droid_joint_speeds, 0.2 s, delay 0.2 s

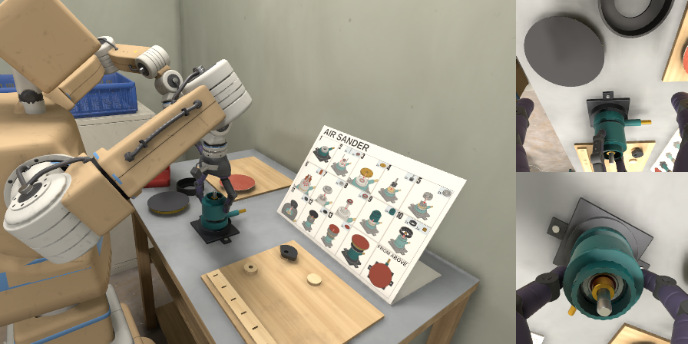R joints 124 -4 -108 86 -70 30 66, 390 -37 81, 1 3 -100, -42 91 2, 59, tips 0 -37 145, 0 39 146. L joints 129 36 -106 111 -63 32 -7, 381 155 136, 0 -34 -94, 100 -1 0, 126, tips 0 75 146, 0 -74 147. Torso joints 369. Base. Camera 39 -721 524, 53 74 -41, 83 -56 5

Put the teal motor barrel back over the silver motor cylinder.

[0.04, -0.05, -0.02, -0.03, -0.03, 0.02, 2.15, 0.65, 0.000, 0.000, 0.000, 0.000, 0.000, 0.000, 0.01, 0.00, 0.00, -0.01, 0.00, 0.01, 0.00, 0.00, 0.000, 0.000, 0.000, 0.000, 0.000, 0.000, -0.003, 0.000, 0.000, 0.00]
